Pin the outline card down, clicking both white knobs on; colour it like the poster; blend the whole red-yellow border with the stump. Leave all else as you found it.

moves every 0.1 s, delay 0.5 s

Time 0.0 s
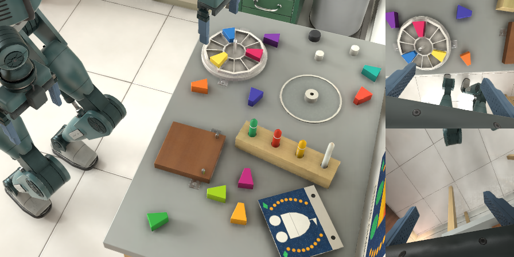C554 R418723421500600501559499581110e353679384 L515714480500600499442499419110e492670551

hold
B503499501
B510496505
B521493510
B531490515
B541486519
B549483523
B556481526
B561481528
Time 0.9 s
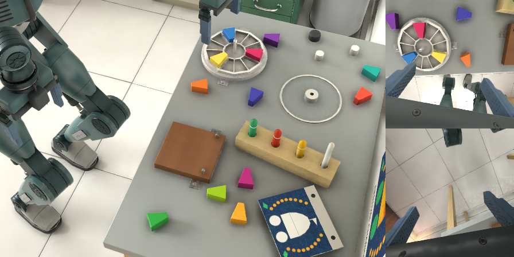C554 R422723418500600501557499582110e358679380 L518714479500600499443499418110e494670549

B565480530
B567479531
B567478531
B564479530
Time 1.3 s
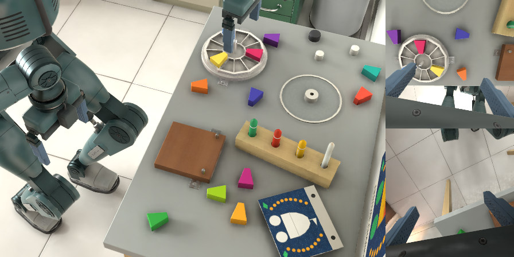C554 R440723405500600501552499585110e378679363 L532714471500600499448499414110e503670540

B561480529
B556482527
B549484523
B541487519
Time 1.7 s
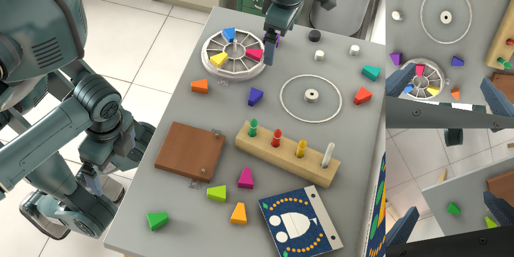C554 R467723388500600501544499590110e409679341 L553714463500600499456499410110e518670529

B532489515
B522493511
B511496506
hold
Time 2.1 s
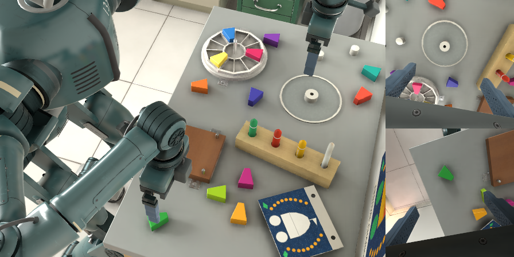C554 R492723376500600501537499593110e438679324 L572714457500600499463499407110e531670520

hold
hold
hold
hold
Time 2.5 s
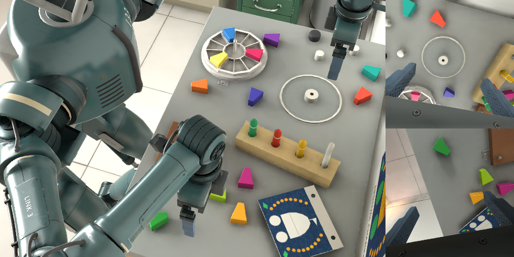C554 R503723371500600501534499594110e451679318 L580715455500600499466499406110e537670517

R501500500500500500462 L499500499500500500462
R504501499500502500500 L497502495500502500500
R509503497500505500500 L494504489500505500500
R517507494500509500500 L488508479500509500500
R525509491500512501500 L483511470500513499500
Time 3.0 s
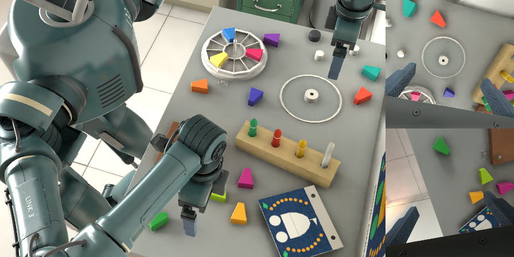C554 R502723371500600501534499594110e450679318 L579714455500600499466499406110e537670517

R531511489500515501500 L478514462500516499500
R535512488500517500500 L476515458499518499500e505502475
R536513487500518500500 L474515456499519500500e504502472
R536512487500519500500 L474515456499519500500e504504469
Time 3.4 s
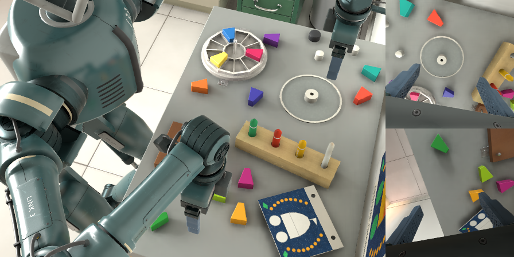C554 R505724370500600501538499592086e452679318 L578715452500600499462499407088e538671515

R536512488500519500500 L475516456499519500500e503505468
R536512488500518500500 L476515457499518499500
R537513488501518500500 L475516457499518499500
R537512488501518500500 L475515457499519500500
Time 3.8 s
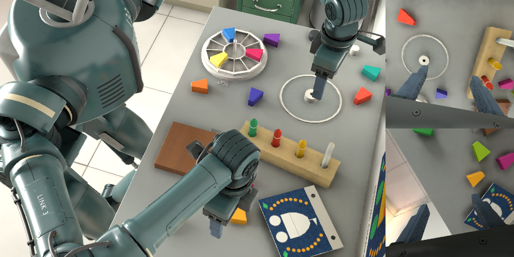C554 R518728366499600501558500582072e460681321 L568721436502600499441500419072e540672505

R536512488500518500500 L475515457499519500500
R536512488500518500500 L476515458499518499500e494508462
R533511489500517500500 L481517467499516499500e494507470
R529510490500515499500 L487518478499513500500
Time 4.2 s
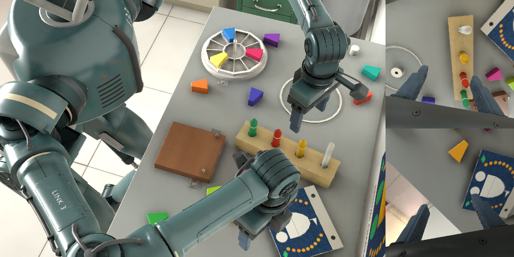C554 R534733361498600502578500563072e469683326 L558728418502600498422500438072e541674491

R521507493500511499500 L493518489500510500500
R513504496500506500500 L497515495500506500500
R506502498500503500500 L500508499499503500500
hold
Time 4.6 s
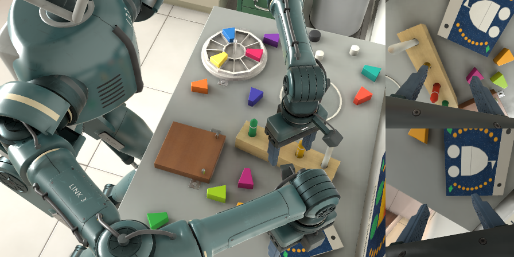C554 R549738356498600504591500541072e479686334 L547734400502600496408500461072e538678476

hold
L500500500
R500500500 L500501500
R501505501 L500506499
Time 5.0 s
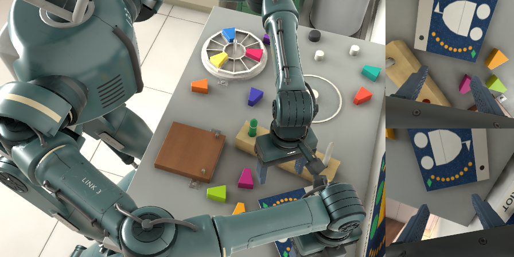C554 R557741353498600504596501528072e484687338 L544741396501600496404500472072e538682473

R500512501 L500512498
R500521501500500499500 L500519497
R500526501 L500524497
R500527501 L500525498
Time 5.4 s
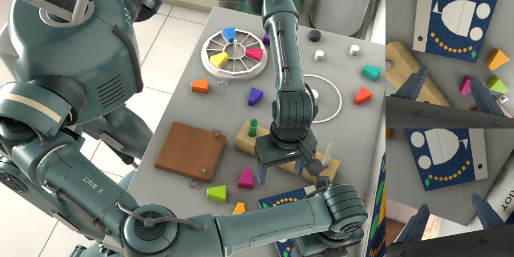C554 R557741353499600504596500527072e483687338 L545741396501600495404500473072e538682473

R500522501 L500521498
R499514503 L501513497
R499507505e501500500 L501506495
R498502506e500497500 L502502494
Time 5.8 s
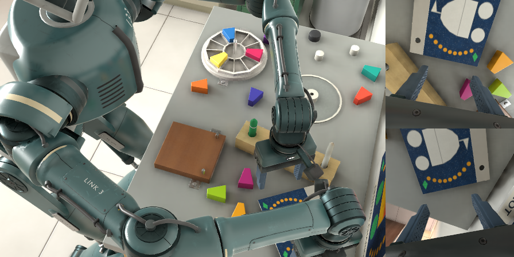C554 R557747353499600504596499527072e483691337 L545747395501600495404500473072e538686472

R498500506 L502500494
R499500505 L502500495500499500500
hold
hold
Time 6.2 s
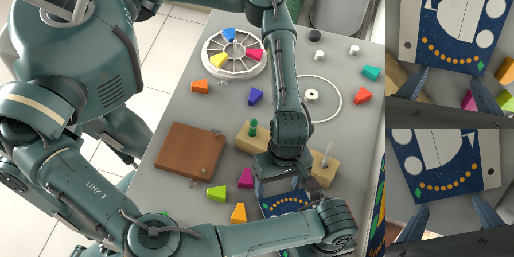C554 R557755354499600504596499527072e483693338 L545754394501600495404500473072e538690470

hold
R498497509 L502496494
R497493511 L502492493
R498485511 L503484492e498490496
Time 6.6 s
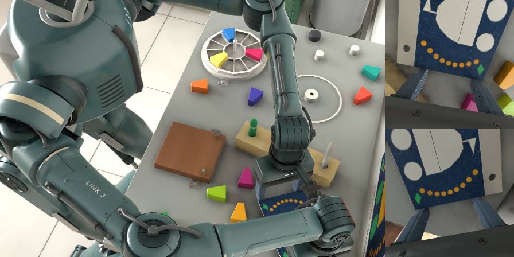C554 R556755354500600503596499526072e483693337 L545755393501600497404500473072e537690469

R498480512 L502477492e498486498
R494477513 L499473494e499485500
R488479515 L493475496e500487503
R478483519 L482480500e501485507
R467491523 L471488504e503490511
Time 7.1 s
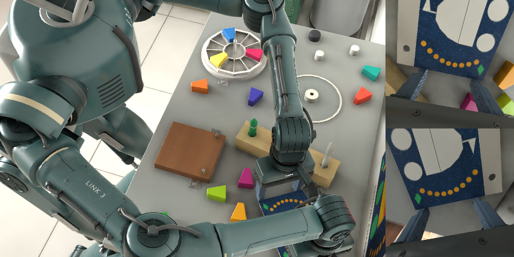C554 R556754354500600502597499526072e483691337 L545753393500600498404500473072e537688468

R461495525 L465492505e503493511
R462496524 L466493505e502492509
R466498523 L470494503
R472497520 L477495501
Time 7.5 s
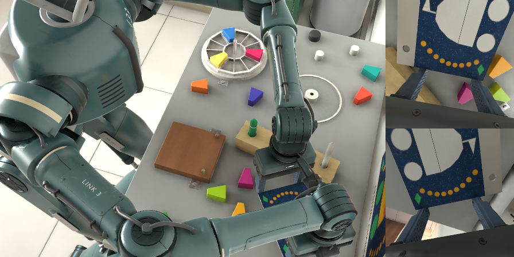C554 R554745355500600502597499526072e480687334 L543744394500600498404500473072e537683470

R480498517 L484495498
R487499515 L491495496
R492500513 L497496494
hold
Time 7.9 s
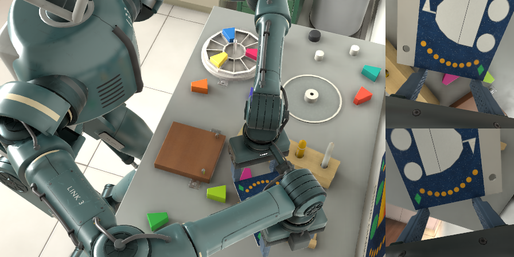C554 R539742361501600502596499526072e470685327 L528742399500600498404500473072e538680474

hold
hold
B499501500
hold
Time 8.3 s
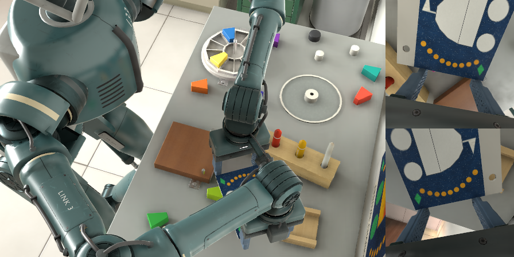C554 R533742363500600502596499527072e467685325 L522741401500600499404500472072e538679475

B498503500
B497504500
B496506500
B495506500
B494507500
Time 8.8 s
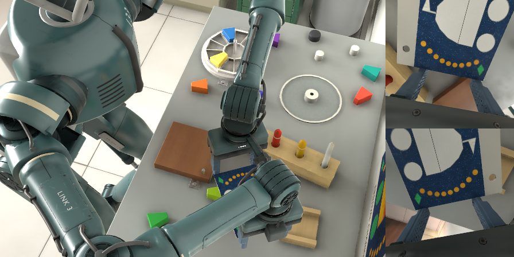C554 R532742363500600502596499527072e467685325 L521741402500600499404500473072e538679475

B494508501
B494509501
B494509500
B494508500
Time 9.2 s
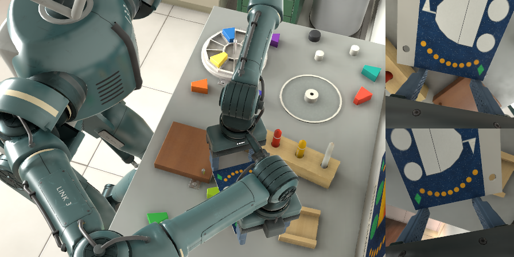C554 R532742366500600502596499527072e466685328 L521741404500600499404500473072e537679478

B494507500
B495507500
B496506500
B496505500
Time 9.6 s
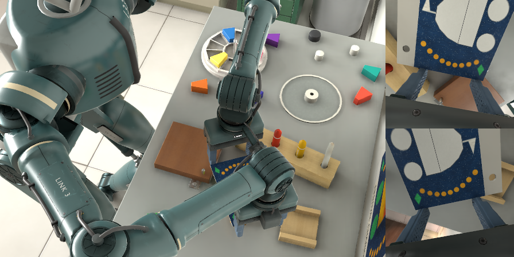C554 R531742370500600502596499527072e465685332 L519742409500600499404500472072e536679482

B497504500
hold
hold
hold
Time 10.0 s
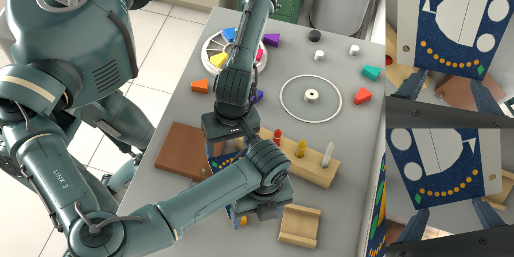C554 R530742373500600502596499527072e464685335 L518741412500600499404500472072e535679485

hold
hold
R495498512503501501500 L501495494497501499500
R492494514503503501500 L500492496497502499500
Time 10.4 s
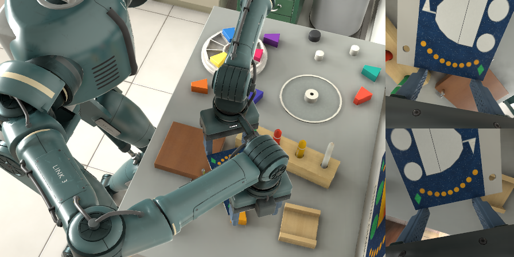C554 R529742375500600502596499527072e464685337 L518741413500600499404500472072e535679487

R486488518503505501500 L497485501496505499500
R480482522503508501500 L494480505496508499500
R473477527503511500500 L490475510496511499500
R468476530503514500500 L487474513497513499500
R463480535503515500500 L483478516496515500500
